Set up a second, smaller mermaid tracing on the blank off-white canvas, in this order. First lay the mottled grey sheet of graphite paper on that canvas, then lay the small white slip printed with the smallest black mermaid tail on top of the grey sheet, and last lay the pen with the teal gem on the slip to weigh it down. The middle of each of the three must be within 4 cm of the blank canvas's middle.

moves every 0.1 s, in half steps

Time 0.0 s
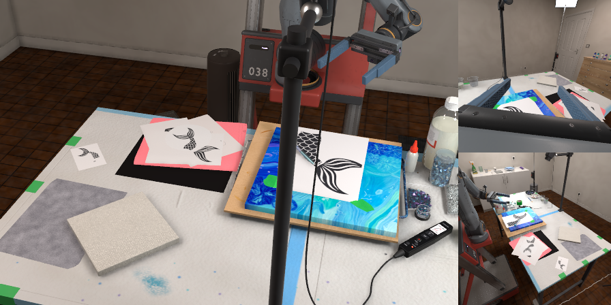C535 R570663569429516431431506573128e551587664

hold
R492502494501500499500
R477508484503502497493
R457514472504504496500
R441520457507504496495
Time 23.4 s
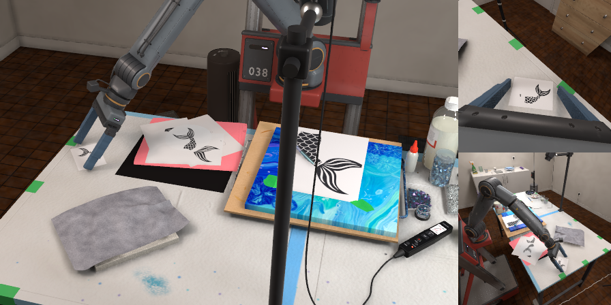C535 R396730573445580476460500591126e505606630

R500506500
hold
hold
R500506500500500500486
R499504499
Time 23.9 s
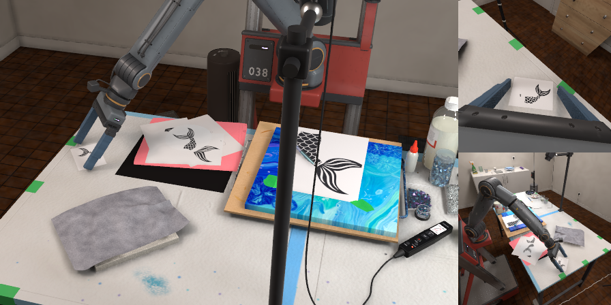C535 R396730573444580476460500591126e505606630

R499504499500500500468
R496504498
R496504498500500500460
R494504497500500500464
R496504496500500500490
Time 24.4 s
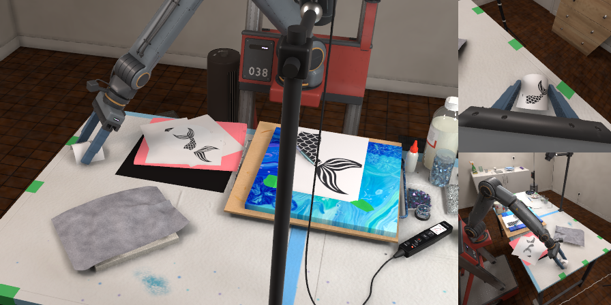C535 R395730573445580476459500591073e505606630

R496502496500500500490
R496504498500500500490
R497504500500500500490
R497504500500500500490
R497502500500500500490
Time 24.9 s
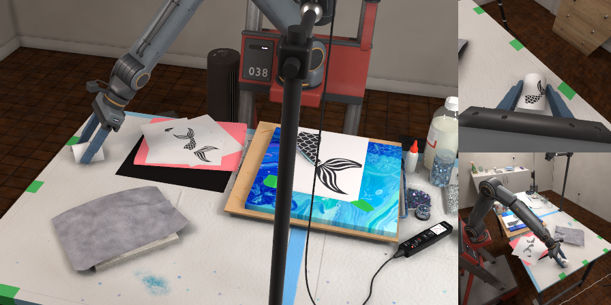C535 R396730572445580476459500591062e505606630

R497502500500500500490
R497504500500500500490
hold
R496502501500502500490
R497502500
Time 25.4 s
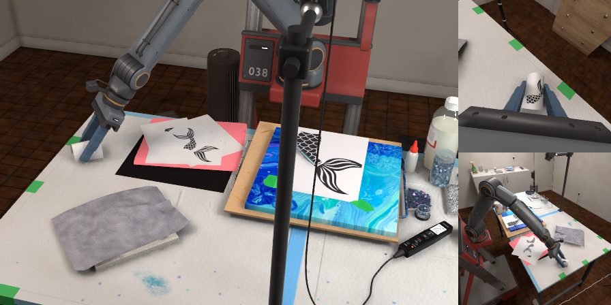C535 R395730572445580476460500591044e505606630

R497502500
hold
hold
R500482500
R499460499
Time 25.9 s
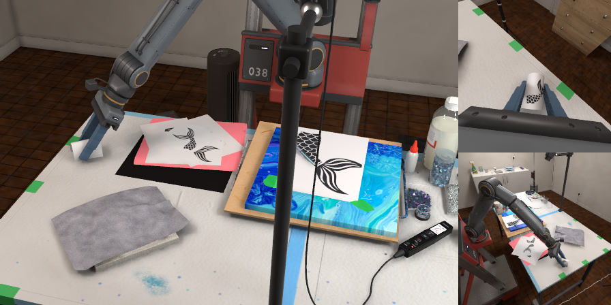C535 R395728572445580476460500592044e505606630

R503436492501498501500
R509424481
R520426460500496500500
R532440440499494499500
R541462421500492497500
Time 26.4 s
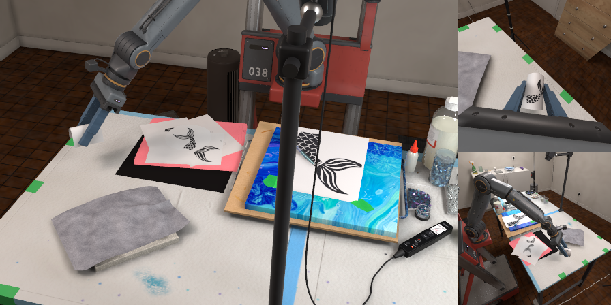C535 R399711564446580474457500590044e514601632

R547482410500492497500
R549494405500492500500
R551496406499492501500
R550498404499492501500
R550496404499492501500
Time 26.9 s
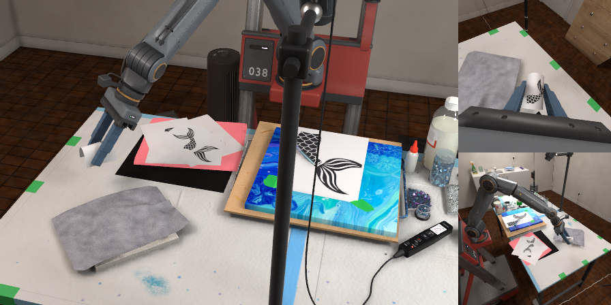C535 R414708536448580470450499587044e518602623

R550496404499492501500
R551498403499492501500
R550498404497494503500
R549498403496494504500
R547506407496494504500
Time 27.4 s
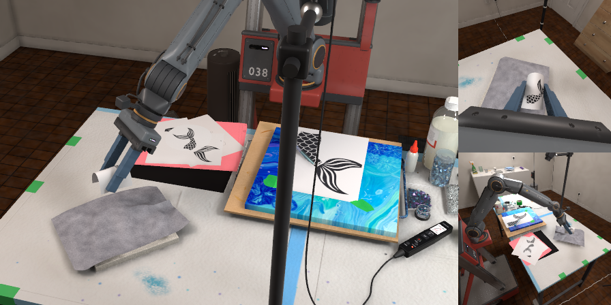C535 R427708509447578466445499583044e521607611

R542520417497494503500
R533538436497496503500
R520550460497498503500
R511550482
R503540494
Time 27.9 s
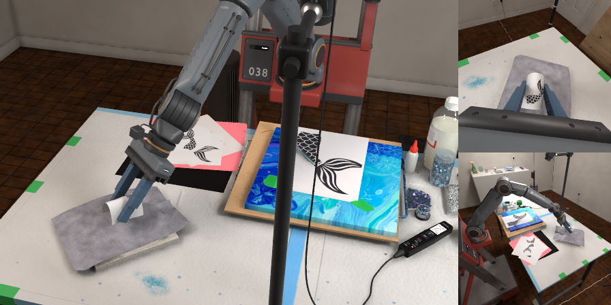C535 R434719496447576464443500582044e521614601

R500522500
hold
hold
hold
R500500500499500499540
R500500500499500499540
